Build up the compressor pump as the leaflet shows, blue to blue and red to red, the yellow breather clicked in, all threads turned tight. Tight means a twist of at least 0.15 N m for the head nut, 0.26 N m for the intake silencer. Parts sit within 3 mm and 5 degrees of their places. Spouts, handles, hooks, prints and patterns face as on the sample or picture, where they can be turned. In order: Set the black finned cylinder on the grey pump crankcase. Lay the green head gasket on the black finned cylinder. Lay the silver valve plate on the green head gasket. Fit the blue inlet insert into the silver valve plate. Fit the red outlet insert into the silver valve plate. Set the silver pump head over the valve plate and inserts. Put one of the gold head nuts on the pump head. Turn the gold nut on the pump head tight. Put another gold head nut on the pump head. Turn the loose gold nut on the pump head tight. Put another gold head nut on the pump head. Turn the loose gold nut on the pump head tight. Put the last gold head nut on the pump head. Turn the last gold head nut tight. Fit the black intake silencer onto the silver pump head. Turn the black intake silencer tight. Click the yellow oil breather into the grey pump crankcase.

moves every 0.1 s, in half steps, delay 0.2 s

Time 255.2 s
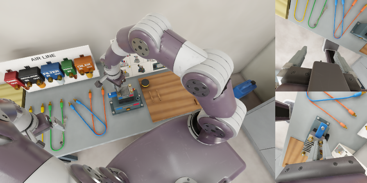C561 R473678352501600500423501564014e509566326 L416650283500600500585500553094e454539258

hold
hold
R501500499500528500500
R501500499500558500500
R501500499500570500500
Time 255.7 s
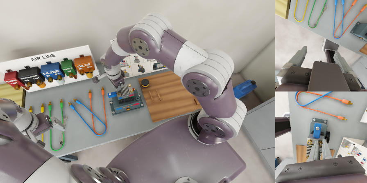C561 R473678351500600500442500581013e509566326 L416650283500600500585500553094e454539258

R503500500500566500500
R503500500500544500500
hold
hold
hold
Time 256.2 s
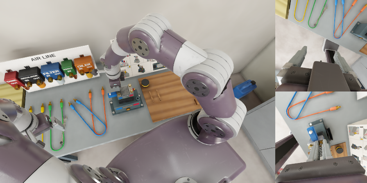C561 R473678351501600499487501599014e509566327 L416650283500600500585500553094e454539258

R503500500501502501510
R503500500501502501507
hold
hold
R501486499500498500500
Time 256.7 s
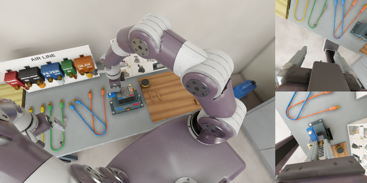C561 R473678351500600500488500599020e509566326 L415650283500600500585500553094e454539258

R503466500
R510460504500482500540
R521470513500454500540
R526484520500434500540
R528494522499424499512
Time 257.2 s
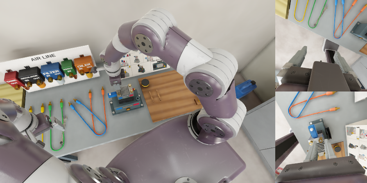C561 R474672352500600500477500597041e511563326 L415650283500600500585500553094e454539258

R530498524499422499500
R531498522500422500500
R531498522500422500500
R530498521500422500500
R530500521500422500500
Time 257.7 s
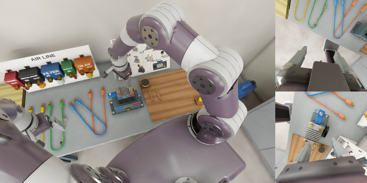C561 R481671359500600500419500559068e516560329 L415650283500600500585500553094e454539258

R531500522500422500500
R528500522499422499500
R527502521499424499500
R526508520500422500500
R526516517500422500500
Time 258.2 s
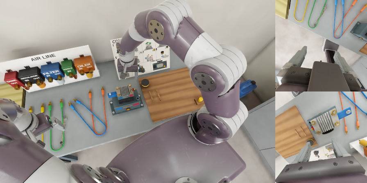C561 R489671365500600500401500489068e520560333 L416650283500600500585500553094e454539258

R526520517500422500500
R523522517500422500500
R523522517500422500500
R523522517500422500500
R523520517501424501500
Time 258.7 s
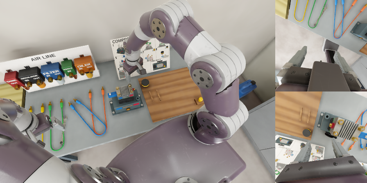C561 R495676370500600500434500425068e523563337 L416650283500600500585500553094e454539258

R523522517501422501500
R523522514500422500500
R521520515500424500500
R523520517500424500500
R523522517500422500500
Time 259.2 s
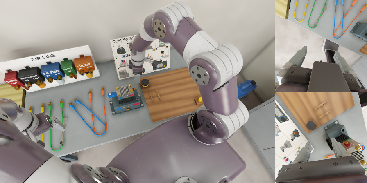C561 R501682375499600499501499400068e525568342 L416650283500600500585500553094e454539258

R521522515500422500500
R523520517501422501500
R524522515501422501500
R523522517500422500500
R523520517500422500500
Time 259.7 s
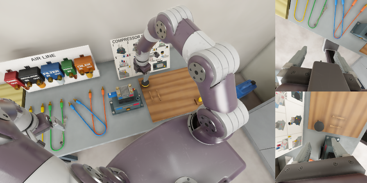C561 R506689380499600499568500426068e527573347 L416650283500600500585500553094e454539258

R523520517501422501500
R521524515501424501500
R521526515500424500500
R518530513500440500500
R510534504501468501500
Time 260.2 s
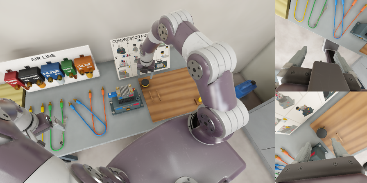C561 R512696385500600499600500490068e530579351 L416649283500600500585500553094e454539258

R503528500503490500500
hold
R501500499500500500500
hold
hold
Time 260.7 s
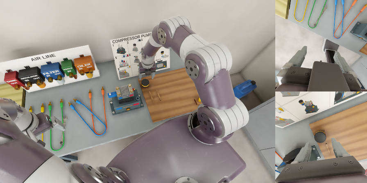C561 R514702386500600500599500512068e531585354 L416650283500600500585500553094e454539258

R499516499
R497534500
R496544499
R496544499503500500500
R499540499
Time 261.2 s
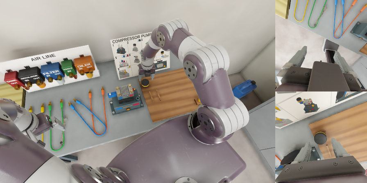C561 R513707386500600499599500512068e530589354 L416649283499600500585500553094e454539258

R501534499
R501528499
R501524499
R501512499
R501502499
